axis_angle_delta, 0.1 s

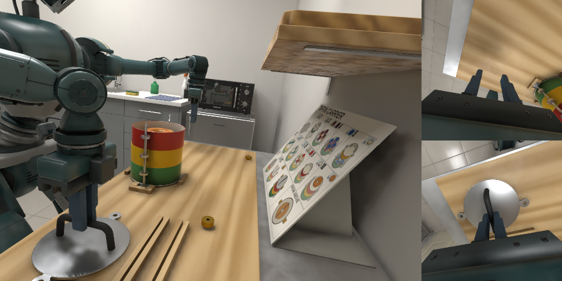R 411 -302 882, 0 0 -100, 4 100 0, 11. L 435 302 963, 0 0 -100, 17 -99 0, 41. Base. Camera 650 -600 1127, -14 96 -26, 98 18 11

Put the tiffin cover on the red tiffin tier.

right position: 0.0 0.8 3.2; rotation: 0.18 -0.98 -0.01 0.1; gripper: 0.0
base: 0.0 0.0 0.0
